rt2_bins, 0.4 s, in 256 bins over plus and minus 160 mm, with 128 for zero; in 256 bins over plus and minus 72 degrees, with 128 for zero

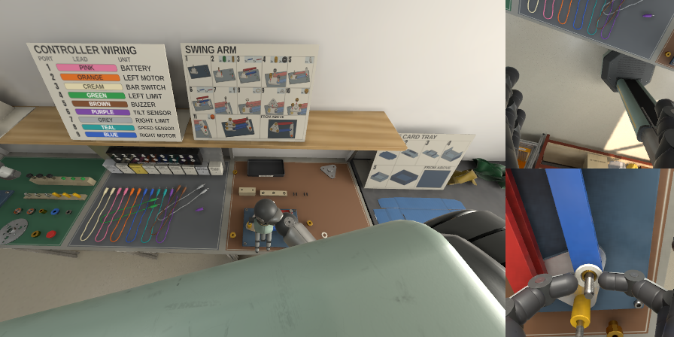R 306 -102 849, 2 -1 -100, -97 25 -2, 17, tips 0 -20 128, 23 83 143, 0 15 130, -23 91 139. L 361 429 1380, 0 0 -100, 0 -100 0, 126, tips 0 76 145, 23 -74 147, 0 -74 147, -23 -74 147. Base. Head -13 56. Camera 121 -14 1616, 55 -13 -83, -22 -97 0

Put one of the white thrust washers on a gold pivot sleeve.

0 128 128 128 128 128 128 190 128 124 128 128 136 123 128 135 128 128 132 125 128 128 128 128 128 128 0 128 128 128 128 128 128 128 128 128 128 128 128 128 128 128 128 128
